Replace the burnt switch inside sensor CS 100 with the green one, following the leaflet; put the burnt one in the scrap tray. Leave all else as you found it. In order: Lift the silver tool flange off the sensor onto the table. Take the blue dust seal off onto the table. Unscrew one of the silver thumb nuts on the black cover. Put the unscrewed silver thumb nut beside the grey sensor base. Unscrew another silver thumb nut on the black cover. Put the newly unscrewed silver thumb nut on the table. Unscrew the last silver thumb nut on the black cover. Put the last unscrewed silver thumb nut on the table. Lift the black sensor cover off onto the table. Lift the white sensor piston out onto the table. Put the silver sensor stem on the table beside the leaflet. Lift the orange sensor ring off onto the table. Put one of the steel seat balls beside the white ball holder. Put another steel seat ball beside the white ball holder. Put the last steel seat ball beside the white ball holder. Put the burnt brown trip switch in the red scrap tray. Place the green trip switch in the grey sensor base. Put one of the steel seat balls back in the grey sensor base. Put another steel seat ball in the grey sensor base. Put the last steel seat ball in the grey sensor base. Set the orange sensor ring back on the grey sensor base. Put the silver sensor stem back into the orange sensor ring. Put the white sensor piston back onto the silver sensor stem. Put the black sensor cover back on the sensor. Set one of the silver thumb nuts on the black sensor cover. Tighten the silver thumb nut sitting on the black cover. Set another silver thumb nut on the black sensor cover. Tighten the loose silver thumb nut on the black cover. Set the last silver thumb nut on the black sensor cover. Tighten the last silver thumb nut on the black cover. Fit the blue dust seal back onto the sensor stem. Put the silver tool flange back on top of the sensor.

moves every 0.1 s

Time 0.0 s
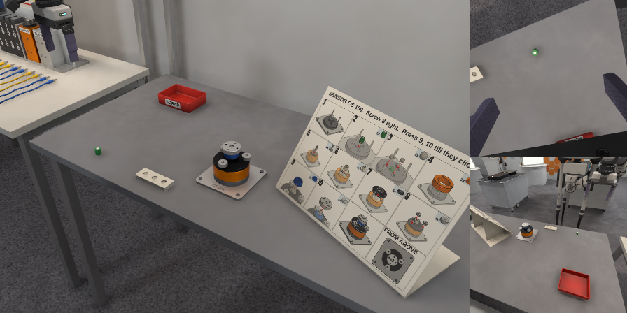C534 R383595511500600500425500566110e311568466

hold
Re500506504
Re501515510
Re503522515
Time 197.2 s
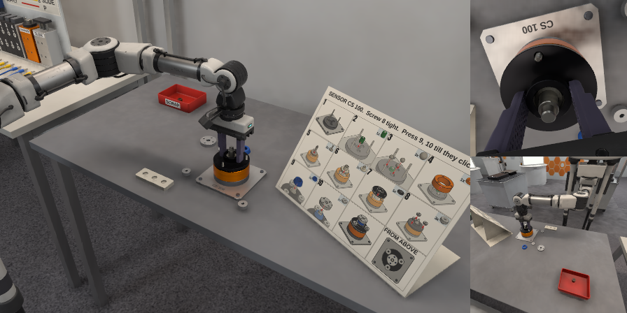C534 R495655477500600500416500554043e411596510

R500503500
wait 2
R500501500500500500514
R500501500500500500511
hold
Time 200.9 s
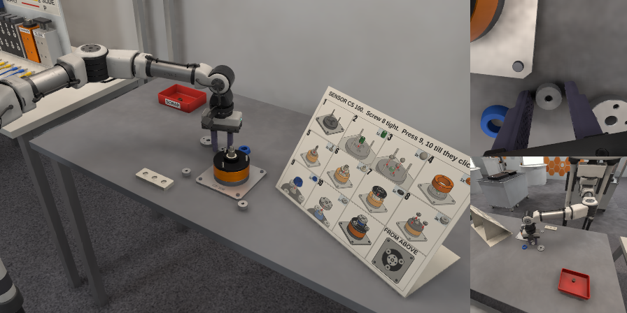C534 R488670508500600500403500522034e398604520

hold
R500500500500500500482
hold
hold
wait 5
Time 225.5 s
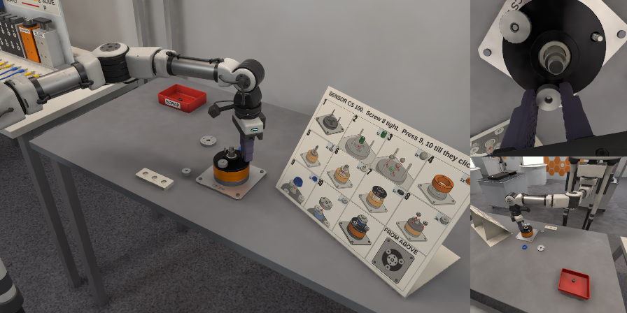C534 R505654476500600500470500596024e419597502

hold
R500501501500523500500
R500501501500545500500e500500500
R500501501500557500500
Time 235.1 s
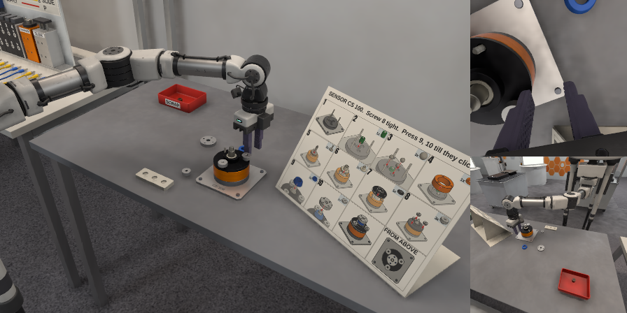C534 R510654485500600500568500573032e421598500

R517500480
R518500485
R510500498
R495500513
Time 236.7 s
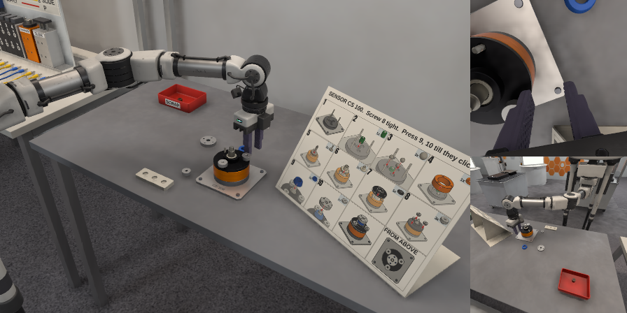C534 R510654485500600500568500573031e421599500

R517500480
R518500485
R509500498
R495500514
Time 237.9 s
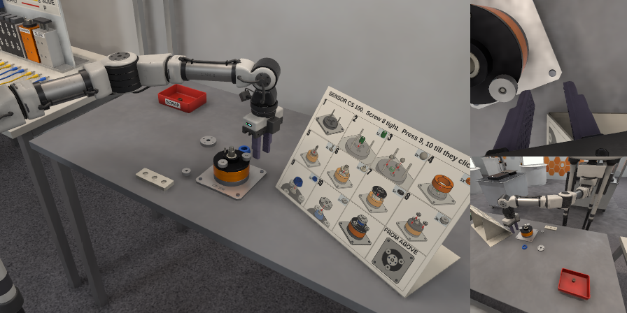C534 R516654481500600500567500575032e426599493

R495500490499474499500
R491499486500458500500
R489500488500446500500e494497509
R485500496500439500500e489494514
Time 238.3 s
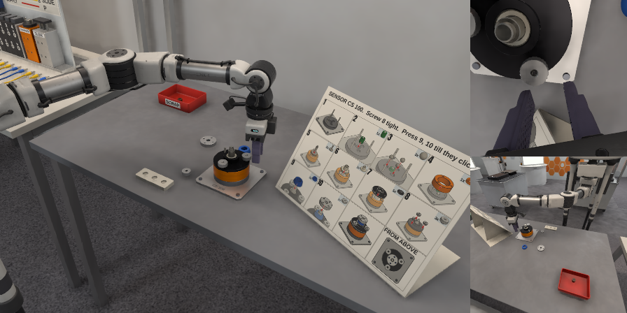C534 R512654476501600500512500599032e424598496

R482500503500439500500e487495517
R484500503499449501500e488497514
R490500500499462500468
R495500499500479500500
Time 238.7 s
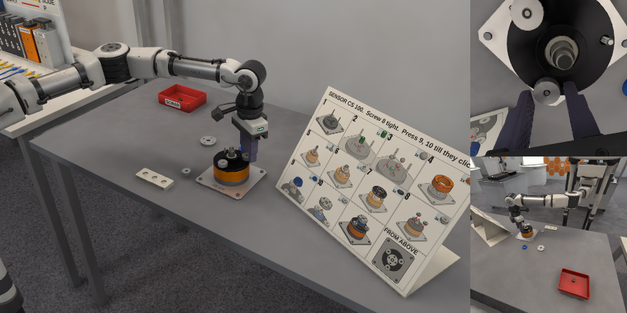C534 R507654477501600500449500586032e419597502

R498500500500492500500
hold
R500500500
hold
R500500500500501500500
R500500500500509500500
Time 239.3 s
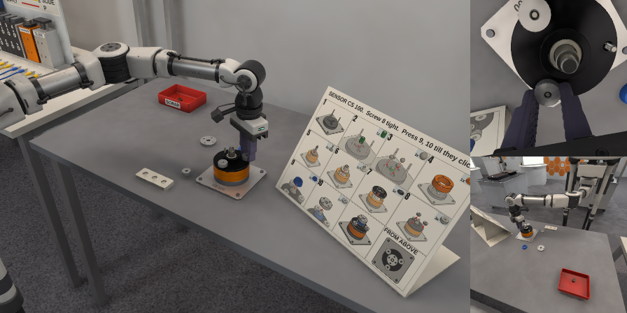C534 R506654477500600500447500585023e419597502

R501500500500517500500
R501500499500524500500
R501500499500525500500
R500500500500517500500
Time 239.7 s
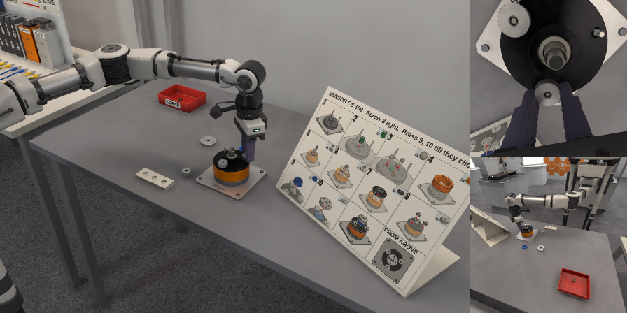C534 R506654477500600500473500596023e419598502

R500500500
R500500500500502500500
hold
hold
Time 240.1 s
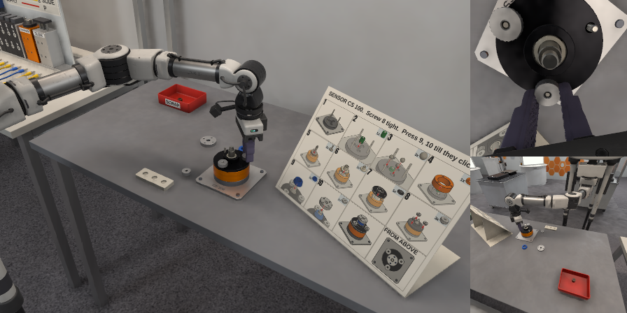C534 R506654477500600500479500598023e419598502

R500500500500500500514
R500500500500500500509
hold
hold
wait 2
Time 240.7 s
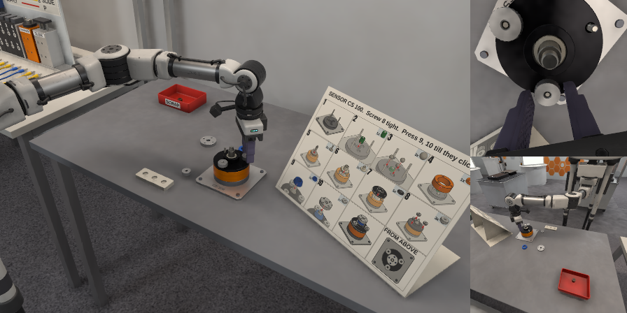C534 R506654477500600500479500598032e419598502

hold
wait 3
R500493500500500500503
R500485500e501489498
R498473500500502500500e499485499
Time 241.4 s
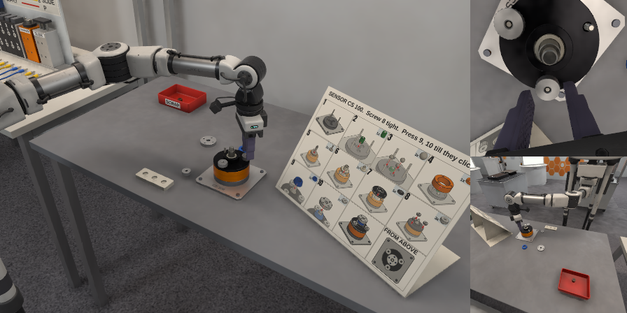C534 R506650477500600500479500598032e419596502

R494468501500505500500e495482502
R477477502500515500500e483487516
R460493504500525500500e469494530
R450508505500531500500
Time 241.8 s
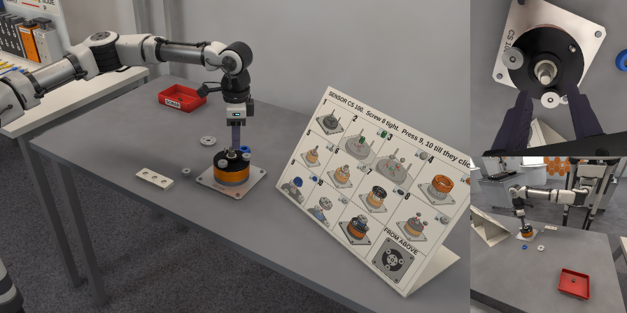C534 R496643478501600500503500600035e413591507

R450514505500532501500
R451519504500531501500
R452522504500531501500e463511526
R453526504499530501500e464513523
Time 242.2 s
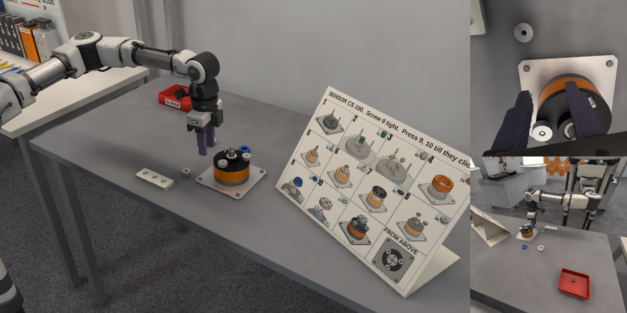C534 R476651479501600501545499589035e398595520

R456528504500528501500e465514520
R466530503500521500500e472515515
R477528502500515500500
R488521501
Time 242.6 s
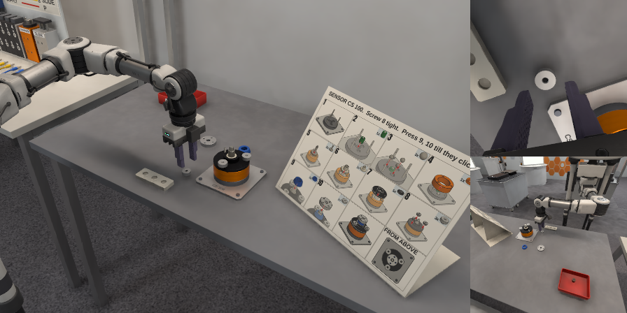C534 R464662480501600500568499574035e386601526

R495513500500503501500
R499506500
hold
hold
hold
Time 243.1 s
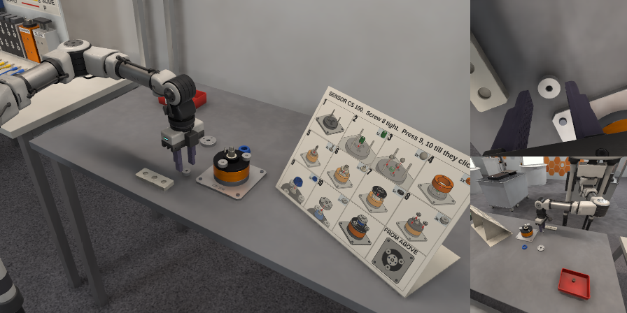C534 R463664480500600500568500573035e385603526

R501507500
R501514500
R500516500
R500512500
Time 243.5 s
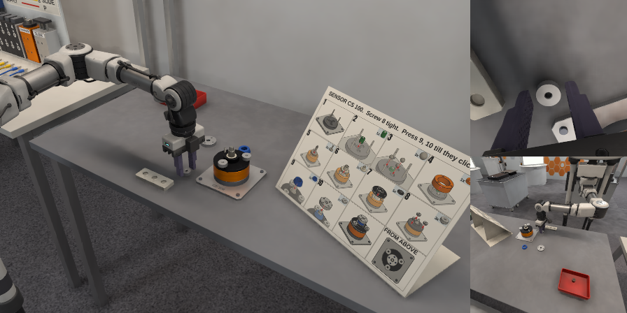C534 R463669480500600500568500573035e386605526

R500506500
hold
hold
R500500500500500500481
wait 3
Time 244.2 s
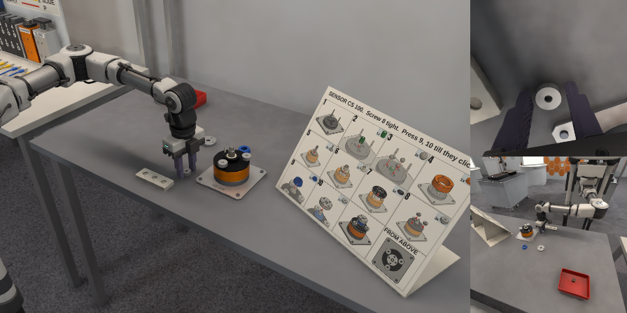C534 R463670480500600500568500573028e386606526

hold
hold
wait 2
R501494500500500500490
R502486500
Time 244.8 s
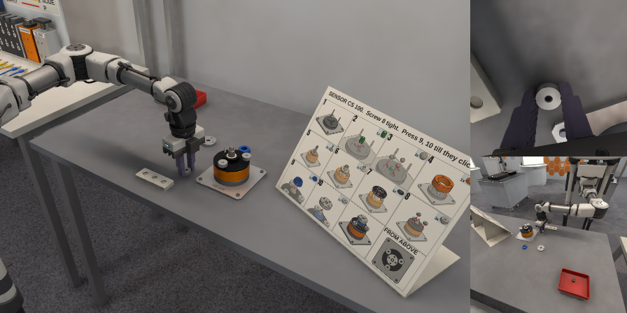C534 R464669480500600500568500573024e386606526

R509476502
R517470504e510482495
R527466506
R534467507
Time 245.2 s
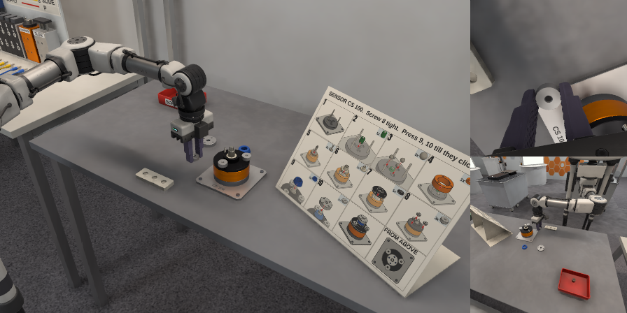C534 R471657482500600500568500573024e390600524

R540471508
R542476509
R539485508
R532493507500500499500e522495485
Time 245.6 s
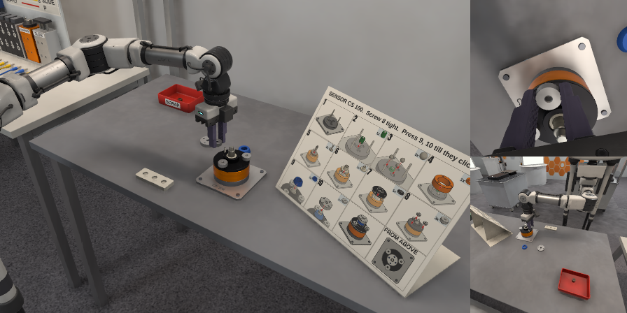C534 R485649485499600500568500573024e402596517

R520501504
R509505502
R501506501
hold
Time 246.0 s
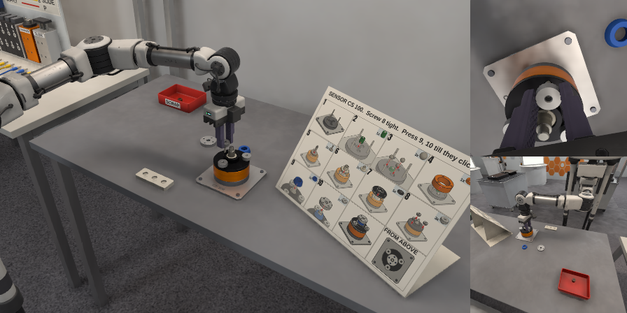C534 R491650486500600500568500573024e405596515

hold
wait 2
R500501500
R500502500
R500504500
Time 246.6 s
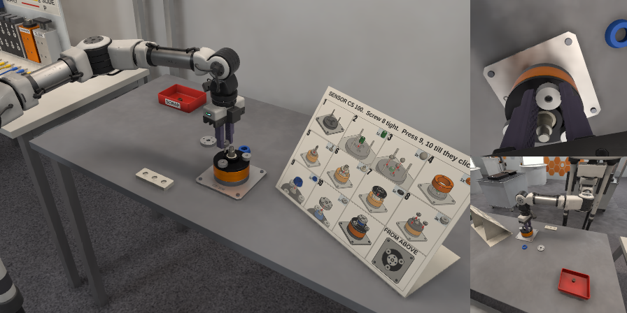C534 R491650486500600500568500573024e405596515

R500505499
R500506499
R500506500
R500506500
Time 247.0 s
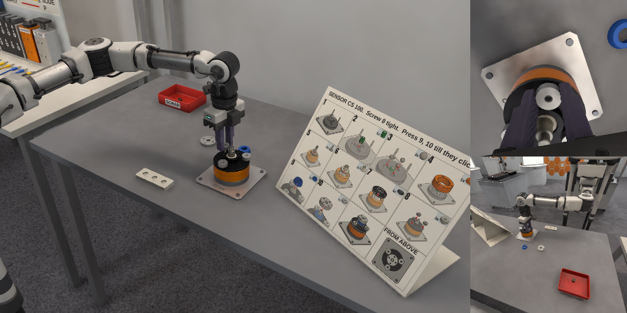C534 R491652486500600500568500573024e405598515

R500505500
hold
hold
R500501500500522500500
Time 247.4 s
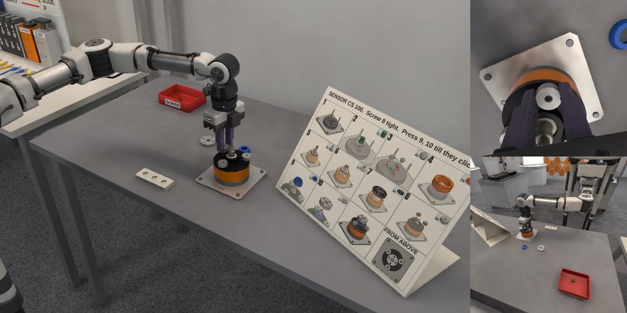C534 R491653486500600500568500573023e405598515

R500501500500545500500e500500500
R500501500500557500500
R500501500500554500514
R500501500500536500509
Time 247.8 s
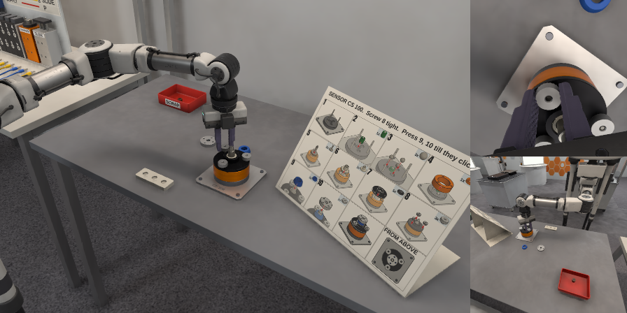C534 R491653486500600500599500515023e405599515

hold
R500501500500503500500
R500501501500501500500e500497500
R501501507500507500500e498497501
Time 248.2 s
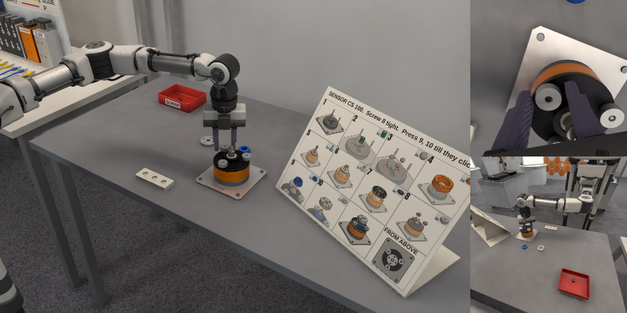C534 R491654486500600500600500501032e405600515

R501502513500513500500
R502502517500516500500
R499501517500516500500
R484500514500511500500
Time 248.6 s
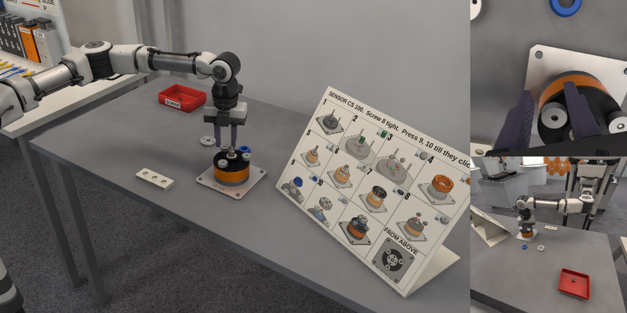C534 R491654492500600500598500481032e404600516

R468500506e472497518
R466499484
R477499465
R495500466
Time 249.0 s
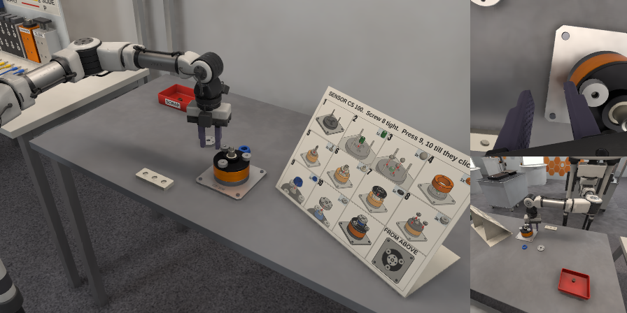C534 R480654487500600500597500477032e396600521

R507501485
R508500506
R504500519
R506500526
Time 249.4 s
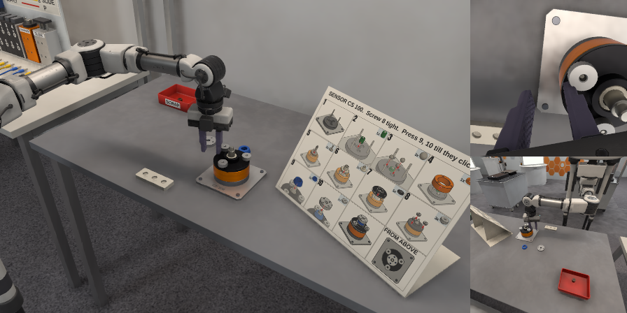C534 R481654484499600499597500477031e398600520

R510500526e500496500
R504500517
R496500506
R488500485
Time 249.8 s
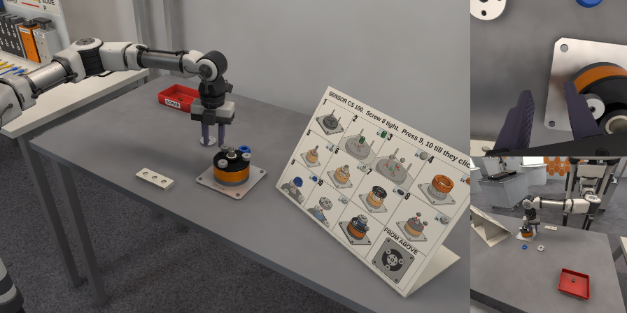C534 R482654493500600500597500477032e396600521

R489500468
R499500470
R508500486
R509500507
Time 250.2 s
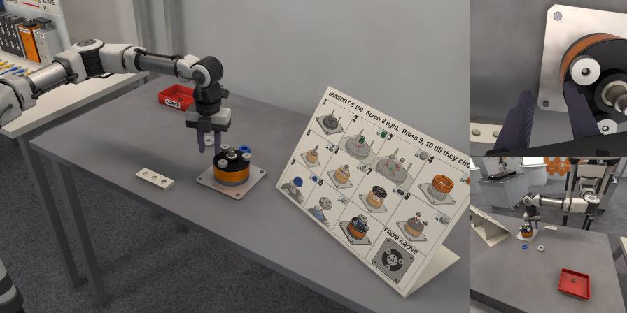C534 R481654483500600500597500477032e398600520

R504500519e496496502
R506500527e497498502
R510500527e498498501
R504500517
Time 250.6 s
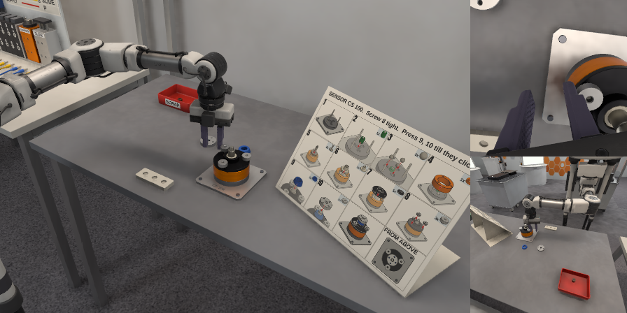C534 R482654491499600499597501477031e397600520

R495500506
R488500485
R489500468
R499500470
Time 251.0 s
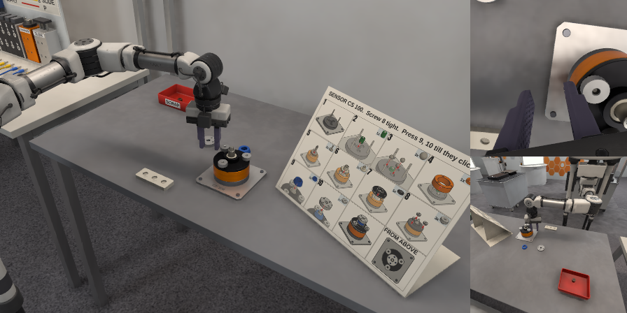C534 R479654487500600500597500477032e396600521

R509500486
R509500507e505498497
R504500519e496496502
R505500527
